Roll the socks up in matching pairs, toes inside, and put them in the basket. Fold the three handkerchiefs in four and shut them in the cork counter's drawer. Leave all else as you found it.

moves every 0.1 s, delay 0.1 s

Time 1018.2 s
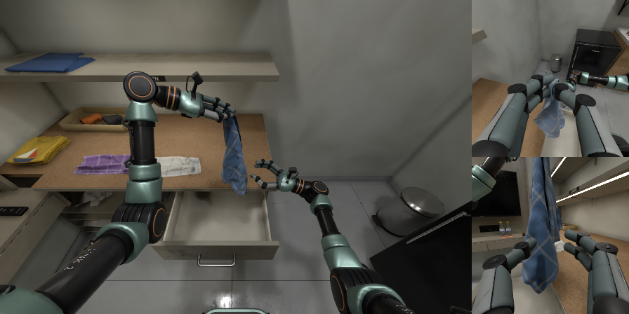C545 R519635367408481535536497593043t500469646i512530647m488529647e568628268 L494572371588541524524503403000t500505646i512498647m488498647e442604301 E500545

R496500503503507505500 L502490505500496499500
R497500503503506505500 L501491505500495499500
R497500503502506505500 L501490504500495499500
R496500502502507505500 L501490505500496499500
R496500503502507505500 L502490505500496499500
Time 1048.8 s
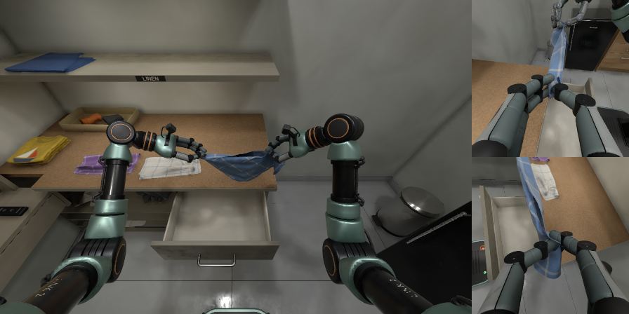C545 R530608364440571538524471593001t500500642i512506648m488531646e566620283 L469608364587546517515508401000t500504646i512498647m488498647e418618283 E500545

hold
hold
hold
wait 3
R500501500501501503500 L502494499
R500504502501501507500 L503488499500501499500
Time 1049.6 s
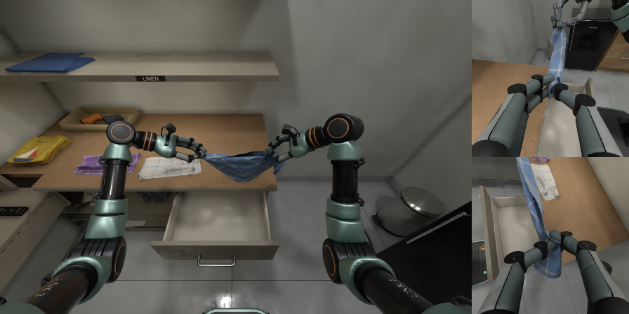C545 R530608364440570538525471592001t500500642i512506648m488531646e567621283 L469607364587546517515508401000t500504646i512498647m488498647e419618284 E500545

R501505502501500509500 L504485498
R501506502501500509500 L504486498500502499500
R501505502502501509500 L504486498500502499500
R500505503502501509500 L503486499
R500505503501501509500 L503485499500501498500
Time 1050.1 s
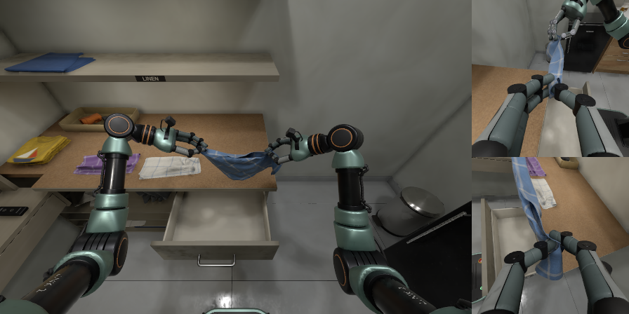C545 R529611366430559540530474592001t500501642i512506648m488531646e573623277 L471600364588545515513507401000t500504646i512498647m488498647e419615287 E500545

R500505503501501510500 L504485498
R499506502501500509500 L505486498499501499500
R498506502501500509500 L506485498499501499500
R497507503501501509500 L506485499500502499500
R496506503501501509500 L506485499500501499500
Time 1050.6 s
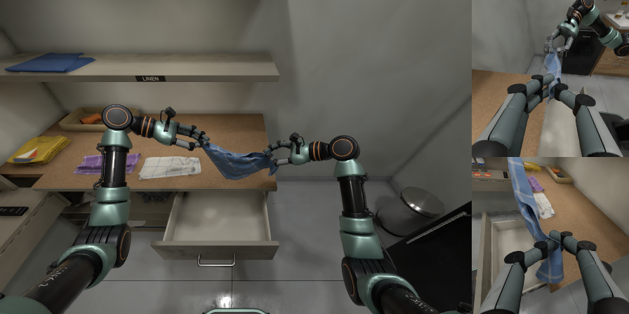C545 R528614368422547541535478591001t500501642i512506648m488531646e576624274 L473594364590543513511506401000t500504646i512498647m488498647e420613290 E500545

R496506503502501509500 L506485498500501499500
R496506502502501509500 L506485498500501499500
R497507502501501509500 L506485498500501498500
R497506503501500509500 L507485498500501498500
R495506503501500509500 L508485498500502499500
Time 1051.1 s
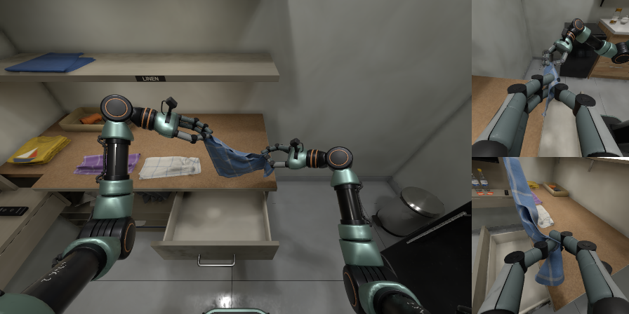C545 R526618370416532543539482590001t500501642i512506648m488531646e576626270 L477586363591540511509506401000t500504646i512498647m488498647e424610294 E500545

R494504503501501509500 L509486499500502499500
R493504502501501509500 L509487499
R493504502501501508500 L509488498500501499500
R493504502501501508500 L509487498500501499500
R493504502502500509500 L510487499500501498500
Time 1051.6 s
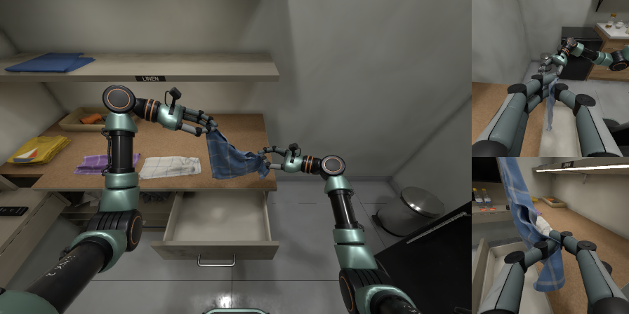C545 R523620372412517545543487589000t500501642i512506648m488531646e572628268 L481579363592539508507505400000t500504646i512498647m488498647e428608297 E500545

R493504502502500509500 L510487499500501498500
R493504502501501509500 L510488499
R493503502501501509500 L509488499500501499500
R493502502501501509500 L509489498500502499500
R493500502501501509500 L509490499
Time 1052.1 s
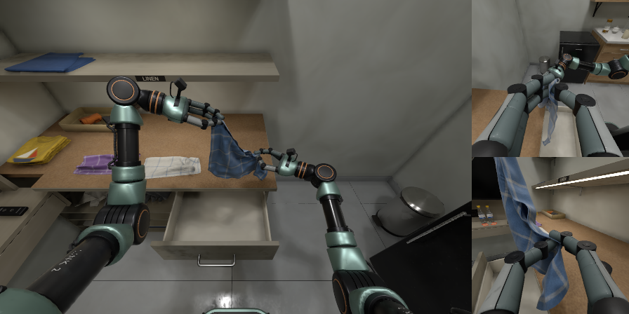C545 R519622374411502546546492589000t500501642i512506648m488531646e568629267 L487573363593537506505504400000t500504646i512498647m488498647e432605300 E500545

R493500502501501509500 L510490499500501499500
R493501501501500509500 L510490499500501498500
R493501501501500508500 L510491499
R493501502501501508500 L509490500499501499500
R493500502501501508500 L509490500499501499500
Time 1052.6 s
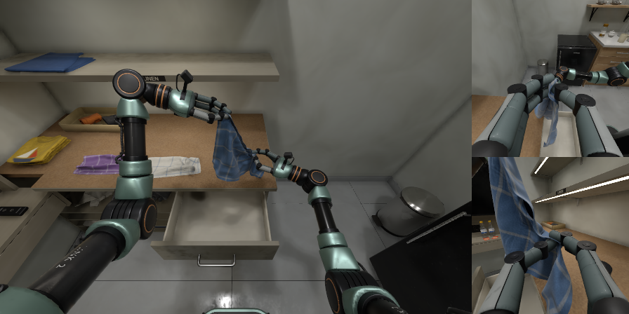C545 R516623375412489546547497588000t500501642i512506648m488531646e565629268 L491569363594535505503504400000t500504646i512498647m488498647e436603302 E500545

R496500501501501506500 L506493499500501499500
hold
R500499498500500500500
hold
hold
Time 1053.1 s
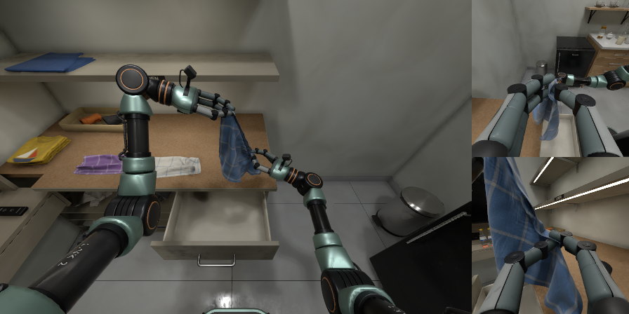C545 R514623375414482547548500588000t500501642i512506648m488531646e563629268 L493567363594534503502503400000t500504646i512498647m488498647e438601303 E500545

hold
hold
hold
hold
hold
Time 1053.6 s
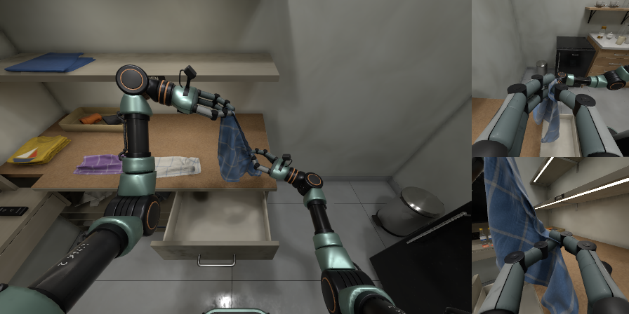C545 R514623375413483547548500588000t500501642i512506648m488531646e563629268 L493567363594534503502503400000t500504646i512498647m488498647e438601303 E500545

hold
hold
hold
hold
hold
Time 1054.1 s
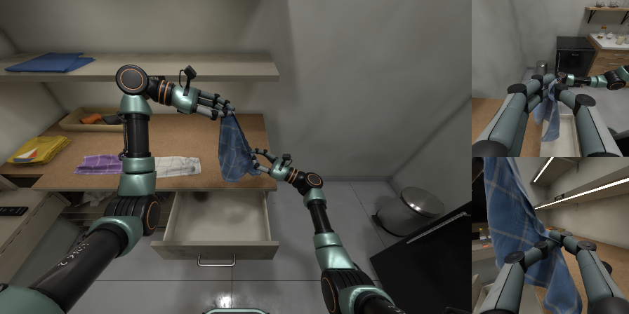C545 R514623375413483547548500588000t500501642i512506648m488531646e563629268 L493567363594534503502503400000t500504646i512498647m488498647e438601303 E500545

hold
hold
hold
hold
hold
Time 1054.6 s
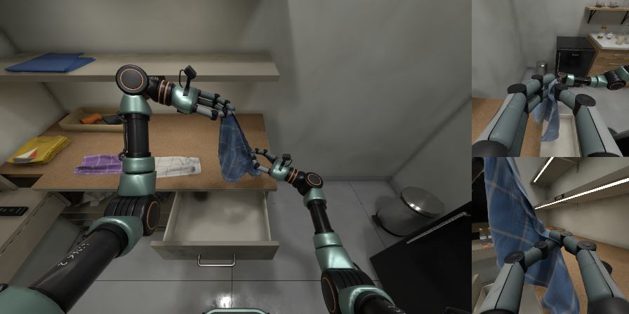C545 R514623375413483547548500588000t500501642i512506648m488531646e563629268 L493567363594534503502503400000t500504646i512498647m488498647e438601303 E500545

hold
hold
hold
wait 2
R498500498
R496501496
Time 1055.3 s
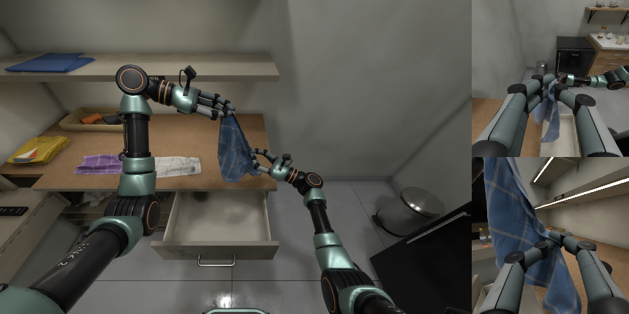C545 R514623375413483547548500588000t500501642i512506648m488531646e563629268 L493567363594534503502503400000t500504646i512498647m488498647e438601303 E500545

R496501495
R496500496
R496500496
R496501495
R497501495
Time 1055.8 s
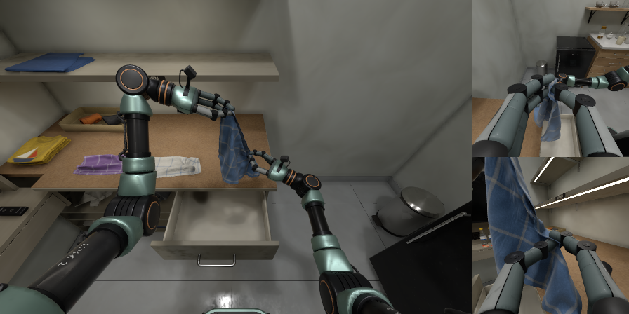C545 R512624374413483547548500588000t500501642i512506648m488531646e561630266 L493567363594534503502503400000t500504646i512498647m488498647e438601303 E500545

R496501496
R496501496
R496501496
R496501495
R496501495
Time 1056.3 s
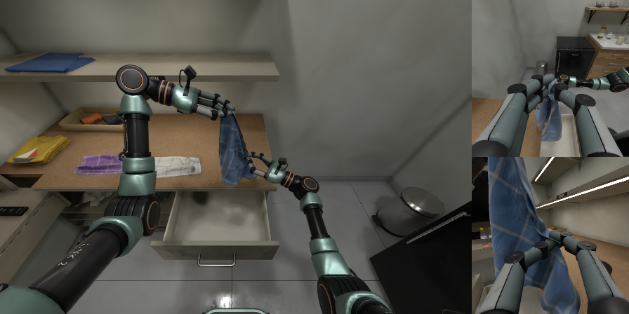C545 R511625372413483547548500588000t500501642i512506648m488531646e560630265 L493567363594534503502503400000t500504646i512498647m488498647e438601303 E500545

R496501496
R497500496
R498500497
hold
hold
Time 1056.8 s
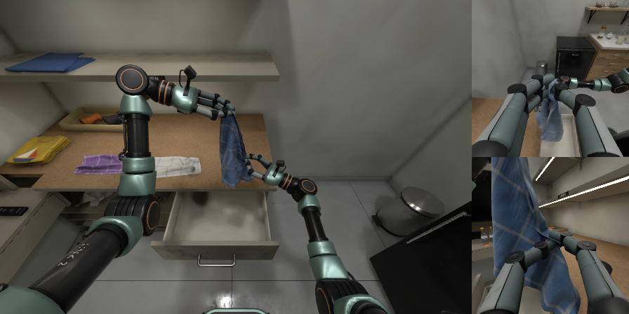C545 R509626371413483547548500588000t500501642i512506648m488531646e559631263 L493567363594534503502503400000t500504646i512498647m488498647e438601303 E500545

hold
Rt500502498i500492495m500486501
Rt500470504i500520498m500492500
Rt500465504i500523498
Rt500464503i500524497
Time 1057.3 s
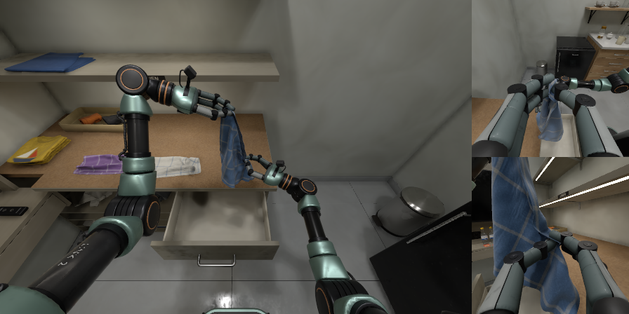C545 R509626371413483547548500588013t500488644i512513646m488522647e559631263 L493567363594534503502503400000t500504646i512498647m488498647e438601303 E500545

Rt500491500i500508500
Rt500505500i500498501
Rt500510500
hold
hold
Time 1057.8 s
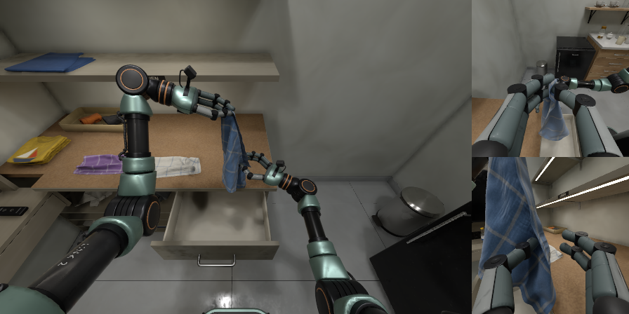C545 R509626371414483547548500588034t500473645i512525646m488522646e559631263 L493567363594534503502503400000t500504646i512498647m488498647e438601303 E500545

hold
hold
hold
hold
R501499500
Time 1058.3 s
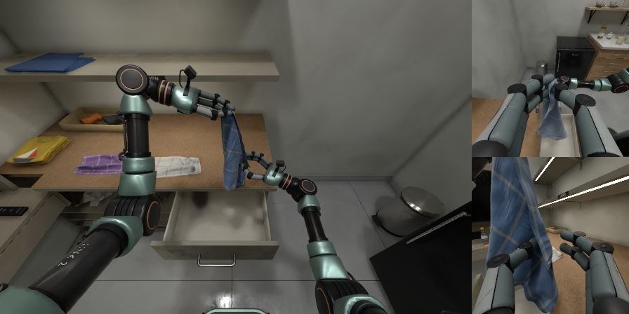C545 R509626371414483547548500588030t500476645i512523646m488523646e559631263 L493567363594534503502503400000t500504646i512498647m488498647e438601303 E500545

hold
hold
hold
hold
hold
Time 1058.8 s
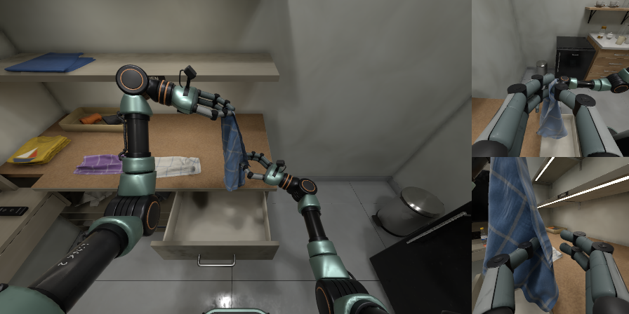C545 R509626371414483547548500588030t500476645i512523646m488523646e559631264 L493567363594534503502503400000t500504646i512498647m488498647e438601303 E500545

hold
R500499500
hold
hold
hold
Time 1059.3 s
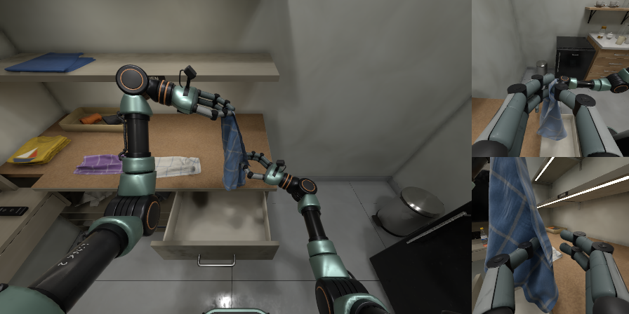C545 R509626371414483547548500588030t500476645i512523646m488523646e559631264 L493567363594534503502503400000t500504646i512498647m488498647e438601303 E500545

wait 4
R501499498
R502500498
R503500498
R503500498
R502500498
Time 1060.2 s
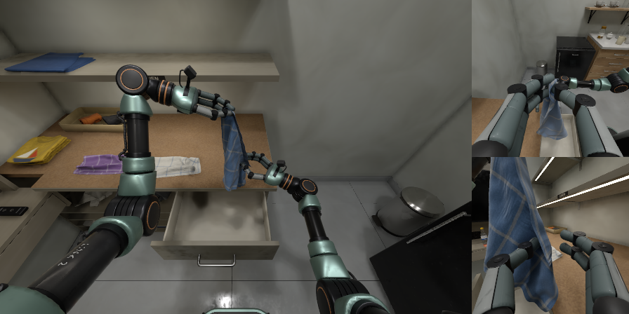C545 R510626371414483547548500588030t500476645i512523646m488523646e559631264 L493567363594534503502503400000t500504646i512498647m488498647e438601303 E500545

R502500498
R502500498
R502500499
R502500499
R502500498
